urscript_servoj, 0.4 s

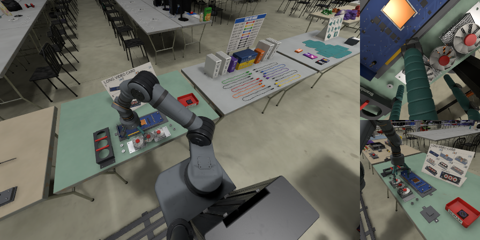R joints 27 -68 47 94 -12 45 30, 509 199 65, 0 0 -100, 0 -100 0, 121. Torso joints 774. Base. Camera 5 135 799, 53 -28 -80, -46 -89 0
servoj([0.4638, -1.1829, 0.8281, 1.6324, -0.2125, 0.7921, 0.5191])
rq_move(15)
set_torso([0.774])
set_base([0.000, 0.000, 0.0000])

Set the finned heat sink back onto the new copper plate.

servoj([0.4823, -1.2689, 0.8145, 1.7150, -0.1798, 0.7190, 0.5972])
set_base([0.000, 0.000, -0.0001])
